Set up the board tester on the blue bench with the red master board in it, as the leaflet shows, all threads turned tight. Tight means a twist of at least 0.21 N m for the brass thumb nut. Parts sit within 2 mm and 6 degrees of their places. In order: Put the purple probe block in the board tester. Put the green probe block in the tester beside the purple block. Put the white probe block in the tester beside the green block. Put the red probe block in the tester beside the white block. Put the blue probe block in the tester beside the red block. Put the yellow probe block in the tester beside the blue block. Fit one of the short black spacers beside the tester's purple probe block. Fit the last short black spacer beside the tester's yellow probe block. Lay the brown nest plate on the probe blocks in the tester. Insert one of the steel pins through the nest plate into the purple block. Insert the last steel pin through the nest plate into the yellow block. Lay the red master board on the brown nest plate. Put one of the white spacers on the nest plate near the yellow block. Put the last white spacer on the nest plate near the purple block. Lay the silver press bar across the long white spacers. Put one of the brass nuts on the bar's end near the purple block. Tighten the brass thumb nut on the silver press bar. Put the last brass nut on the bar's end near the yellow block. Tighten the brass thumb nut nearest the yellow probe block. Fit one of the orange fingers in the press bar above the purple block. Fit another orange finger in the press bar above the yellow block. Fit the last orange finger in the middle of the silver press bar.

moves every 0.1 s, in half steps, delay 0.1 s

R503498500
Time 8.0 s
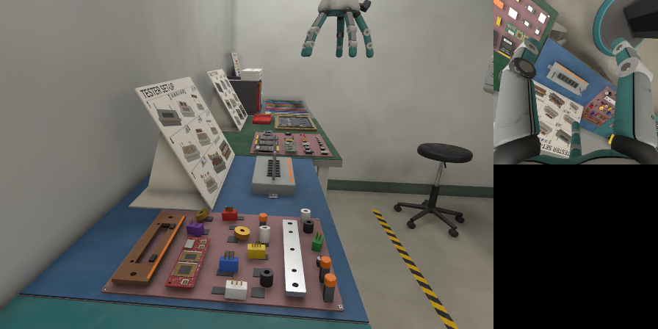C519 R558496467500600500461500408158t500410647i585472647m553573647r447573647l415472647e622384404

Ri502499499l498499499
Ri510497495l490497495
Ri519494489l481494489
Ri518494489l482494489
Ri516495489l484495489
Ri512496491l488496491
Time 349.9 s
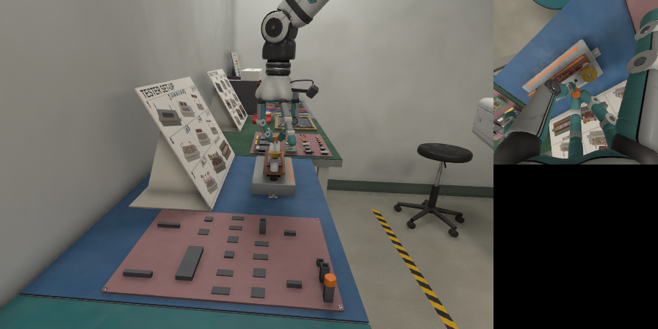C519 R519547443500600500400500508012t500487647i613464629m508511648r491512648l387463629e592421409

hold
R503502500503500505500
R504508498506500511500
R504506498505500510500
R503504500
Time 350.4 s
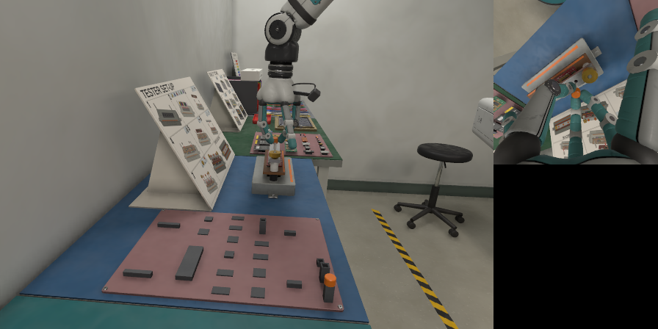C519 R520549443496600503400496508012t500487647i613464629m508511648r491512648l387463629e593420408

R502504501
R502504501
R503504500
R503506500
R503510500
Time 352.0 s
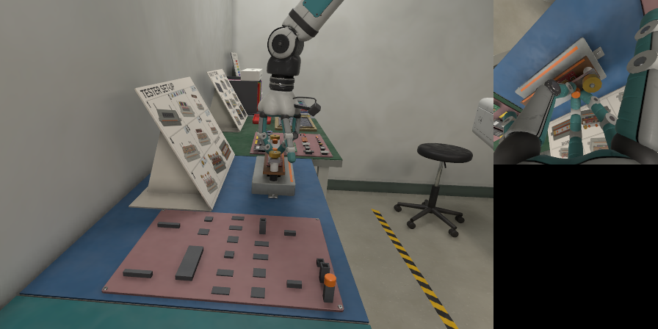C519 R520555443495600503400495508012t500487647i613464629m508511648r491512648l387463629e590423409

Rt500495500
Rt500495500m502503500r498503500
R504498501t500496500m502503500r498503500
Rt500498500
Rm501501499r499501499
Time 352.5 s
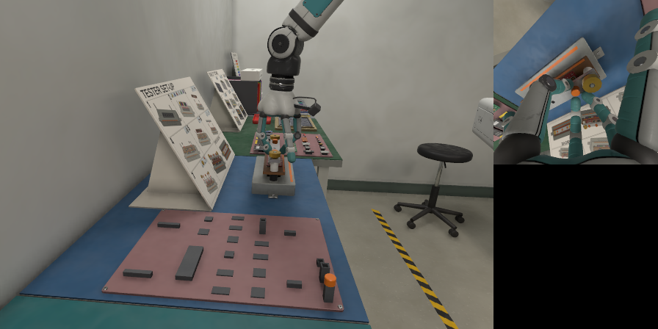C519 R520555443495600503400495508024t500479647i613464629m511516647r488516648l387463629e590423409

Rr500500499
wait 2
R503478500
R501456498
R502434491
R505424475
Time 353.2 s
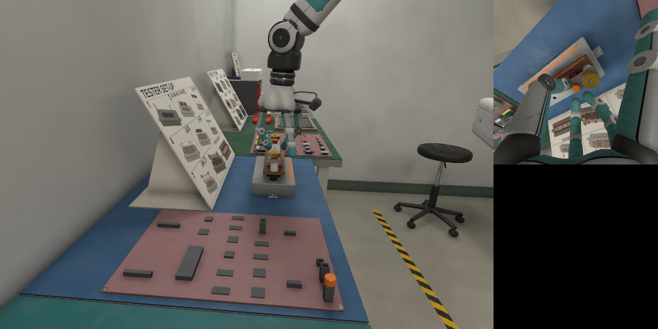C519 R520551443495600503400494508025t500479647i613464629m512516646r488516647l387463629e592421408

R509436444
R511460414498500499500
R512488394
R513508387498500499500
R514516383497500497500
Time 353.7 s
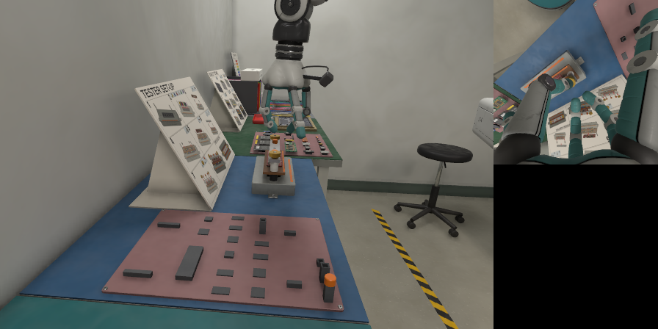C519 R522538425495600503400495508025t500479647i613464629m512516646r488516647l387463629e601413398

R515518381
R515516381
R515516384497500497500
R515518384
R514518383
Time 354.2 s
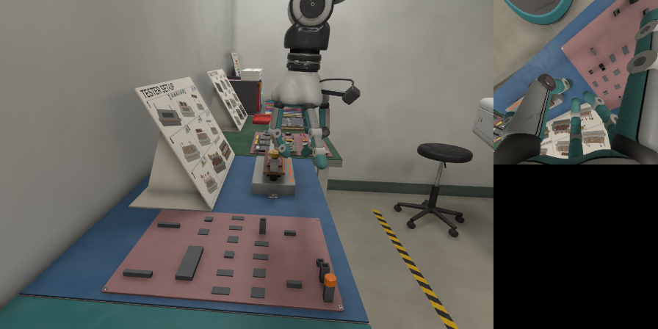C519 R525543393497600502400497509025t500479647i613464629m512516646r488516647l387463629e602412388

R515518381
R515516381497500497500
R514516383
R514520385
R513530393496500499500
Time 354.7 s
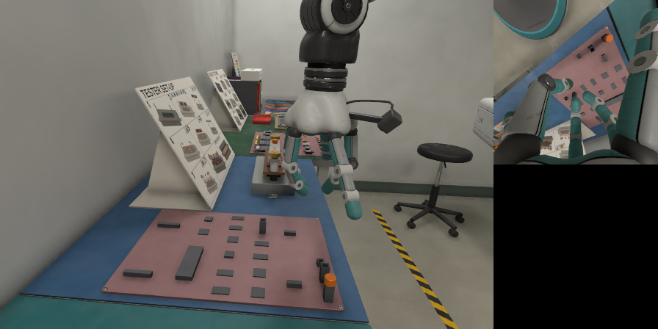C519 R529549358499600502400499509025t500479647i613464629m512516646r488516647l387463629e599414374

R513542405
R509556431
R505564457
R503556481
R502540494
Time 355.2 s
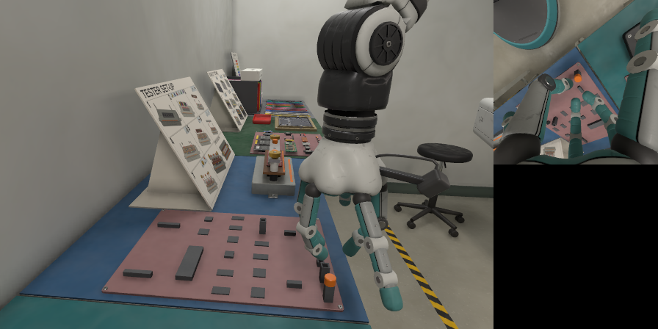C519 R531563338500600501400500509025t500479647i613464629m512516646r488516647l387463629e590422364

R503520500
R502506501
hold
hold
R502512501
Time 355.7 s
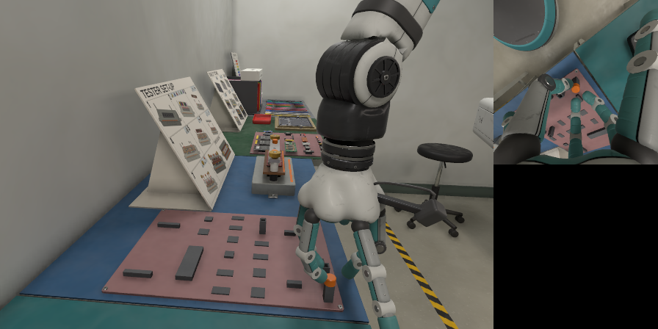C519 R531567338500600500400500509025t500479647i613464629m512516646r488516647l387463629e588424363

R502524501
R502518501
hold
hold
hold
hold
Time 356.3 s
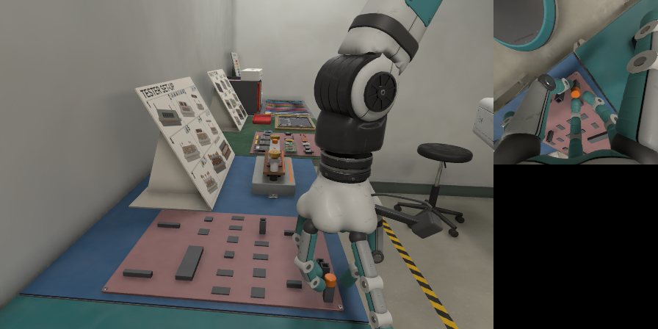C519 R531571338500600500400500509025t500479647i613464629m512516646r488516647l387463629e586425362

Rt500505501m498497500r502497500
hold
Rt500505500m498497500
Rt500505499m498497500r502497500
Rm498497500r502497500
Rm498497500r502497500
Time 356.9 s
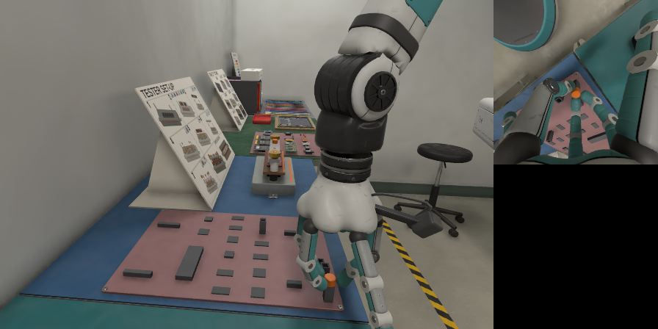C519 R531571338500600500400500509016t500485647i613464629m510513647r490513647l387463629e586425362

Rt500504499m498497500r502497500
Rt500506498m497498500
Rt500507497r503497499
Rt500508496m496497498r504495497
Rm495495497r505494496
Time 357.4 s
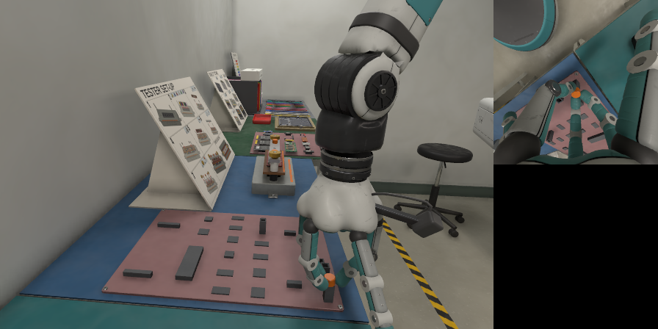C519 R531571338500600500400500509012t500487647i613464629m508512648r491512648l387463629e586425362

Rt500508495m495494496
R502496501
R503482500
R503462500
R503446500
R502438504
R501428514
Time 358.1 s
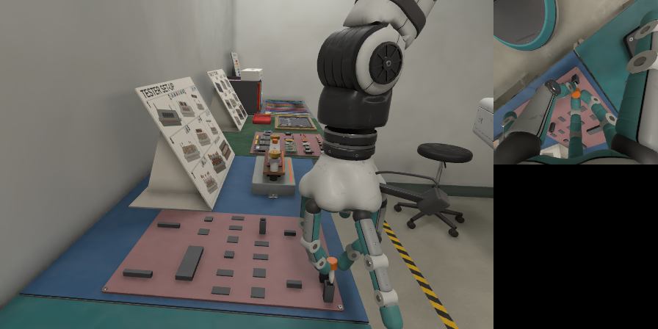C519 R531562338499600500400499509012t500488647i613464629m508512648r491512648l387463629e590422364

R499424531
R498440564
R494462595
R492480614
R491488621
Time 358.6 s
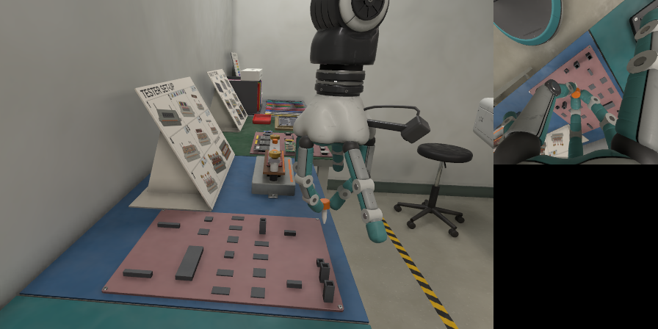C519 R530548354499600499400499509012t500488647i613464629m508512648r491512648l387463629e600414373

R491492621
R492492623
R492492623
R491490624
R491490624
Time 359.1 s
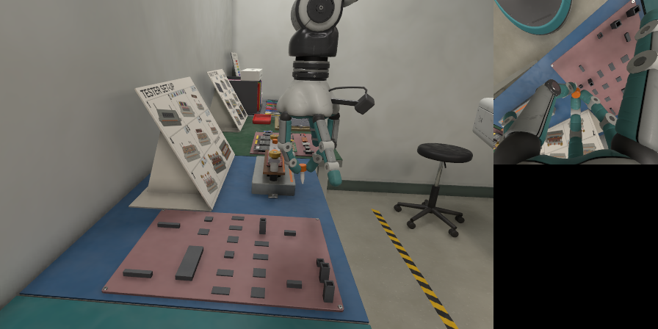C519 R527545387500600499400500509012t500488647i613464629m508512648r491512648l387463629e601412385

R492492623
R492492623
R492492623
R491490624
R491492624
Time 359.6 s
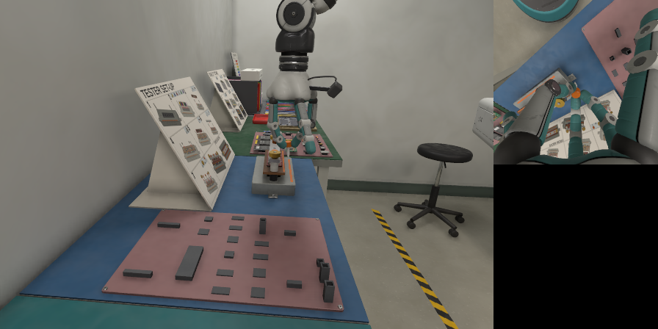C519 R524543420500600499400500509012t500488647i613464629m508512648r491512648l387463629e599414397

R491492621
R492494620
R493502610
R494512593
R497522558501502498500
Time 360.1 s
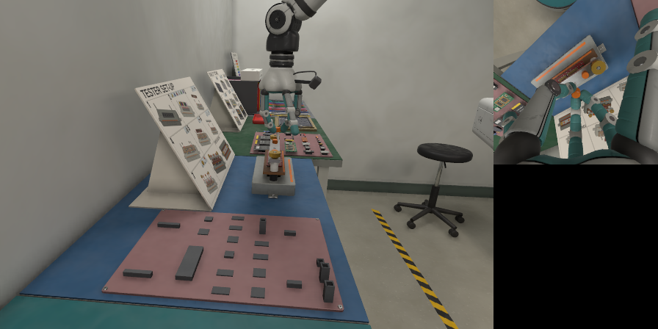C519 R521544453500600499400500509012t500488647i613464629m508512648r491512648l387463629e593422413

R499526528
R501516508
hold
R503498500502500501500
hold
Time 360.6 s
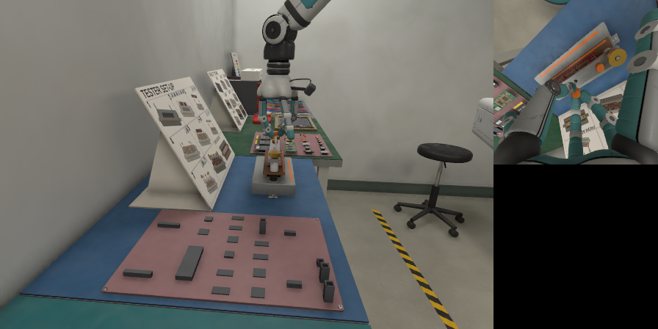C519 R521547457500600500400500509012t500488647i613464629m508512648r491512648l387463629e591424415

hold
R504502498501500511500
R507506498503500518500
R508506499501500514500
R504504501
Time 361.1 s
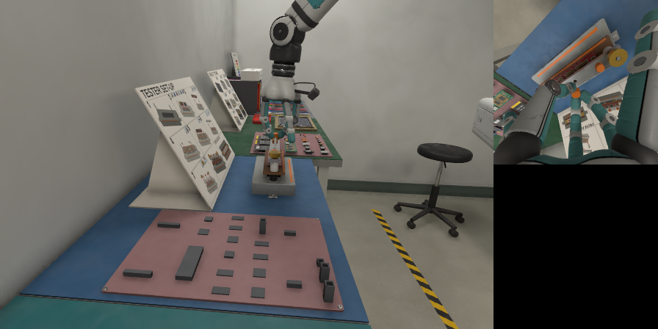C519 R521548457492600501401492509012t500488647i613464629m508512648r491512648l387463629e593422415

R502504501
hold
R501500498
R503500500
R503504500
R503506500
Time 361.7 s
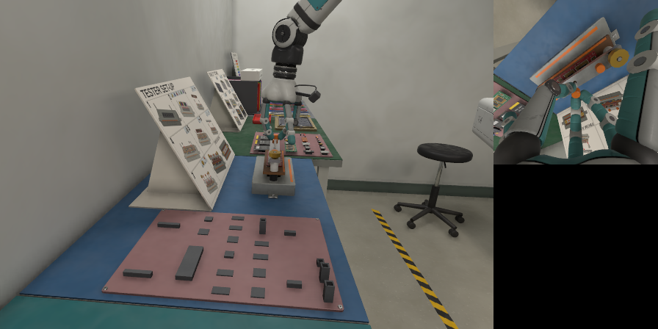C519 R521549457491600501401491509012t500488647i613464629m508512648r491512648l387463629e594422415

R503510500
R502514501
R502518501
R503518500
R503512500
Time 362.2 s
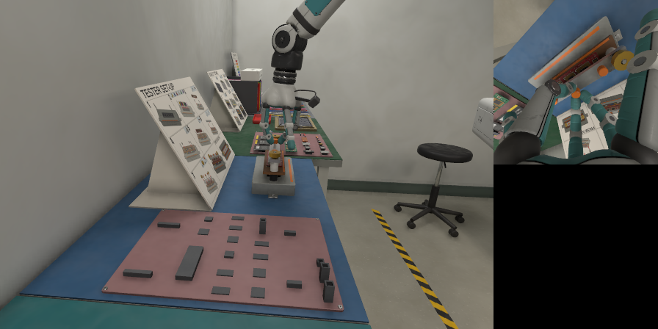C519 R521554457491600501401491509012t500488647i613464629m508512648r491512648l387463629e592424416

R503506500
hold
hold
hold
Rt500495499m502503500r498503500
Rt500495500
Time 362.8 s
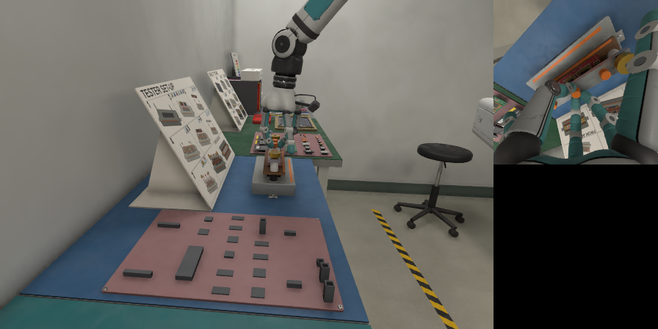C519 R521555457491600501401491509012t500488647i613464629m508512648r491512648l387463629e591425416

Rt500495500
Rt500495500m502503500r499502500
Rt500496500m502503500
Rr499502500
Rm501501499
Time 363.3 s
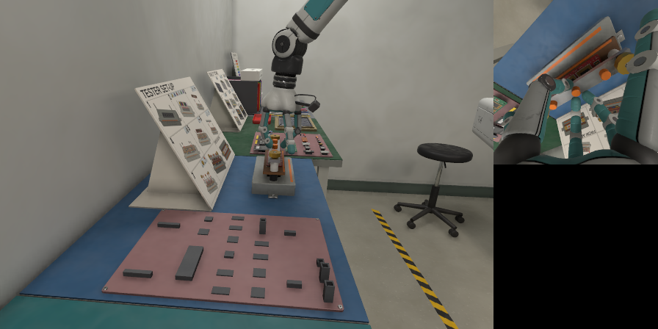C519 R521555457491600501401491509024t500479646i613464629m512516648r489516648l387463629e591425416

Rr499501499
Rt500501500
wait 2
R503480500t500496500m502503500r498503500
R506458500t500494500m503505500r496505500
R511434499500500497500m503504500r497504500
R520422499499500492500
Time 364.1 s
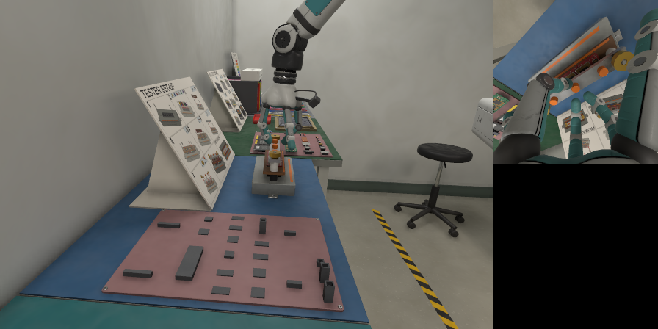C519 R522551457491600501401491509030t500477646i613464629m513519647r487519647l387463629e593423415

R525414498498500490500
R528414498498500490500
R525430498499500492500
R518454500501500493500
R510478501
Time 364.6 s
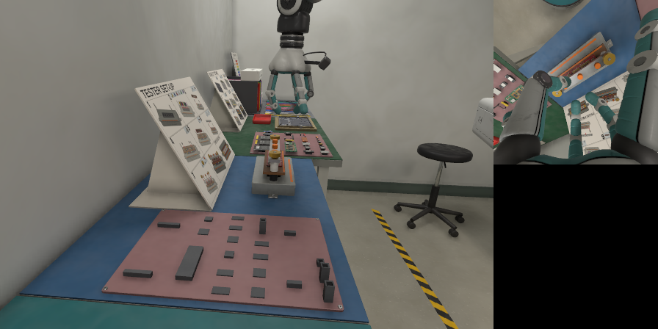C519 R528530456498600500400498509036t500474646i613464629m515521647r485521647l387463629e603415410

hold
hold
R503498500
hold
hold
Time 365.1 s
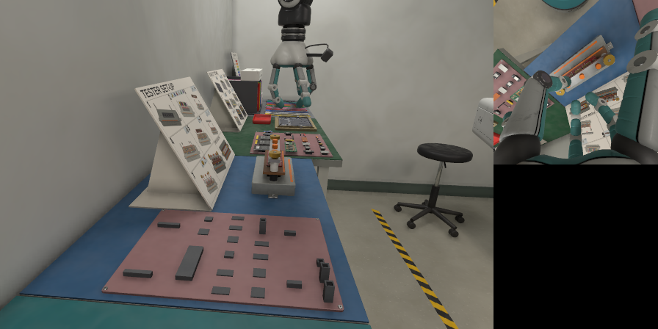C519 R529527456500600500400500509036t500474646i613464629m515521647r485521647l387463629e604414409

hold
hold
hold
hold
hold
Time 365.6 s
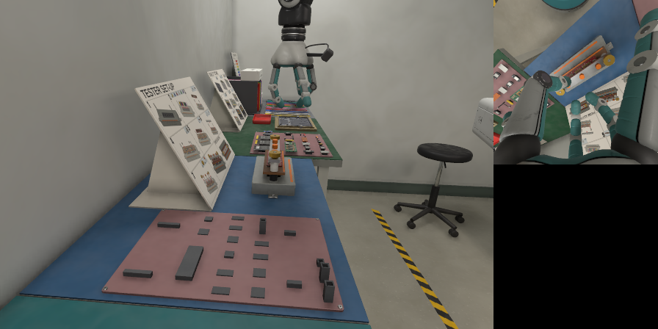C519 R529527456500600500400500509036t500474646i613464629m515521647r485521647l387463629e604414409

done
